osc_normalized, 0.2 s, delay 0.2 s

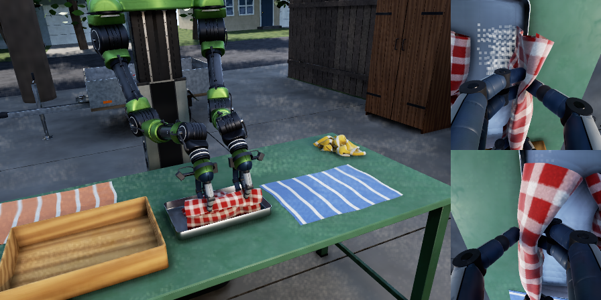R 724 -61 99, 17 0 -99, -99 1 -17, 10, tips 0 -14 145, 12 13 146, -12 14 146. L 725 70 105, 18 0 -98, 98 0 18, 0, tips 0 6 143, 12 -8 145, -12 -8 145. Base. Camera 1608 -337 673, -86 34 -39, 38 92 -5

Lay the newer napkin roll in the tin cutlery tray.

[0.024, -0.003, 0.050, -0.008, -0.034, -0.001, 1.00, 0.000, 0.000, 0.000, 0.000, 0.000, 0.000, 0.000, 0.000, 0.000, 0.026, -0.002, 0.044, -0.007, -0.048, 0.000, 1.00, 0.000, 0.000, 0.000, 0.000, 0.000, 0.000, 0.000, 0.000, 0.000, 0.000, 0.000, 0.000]
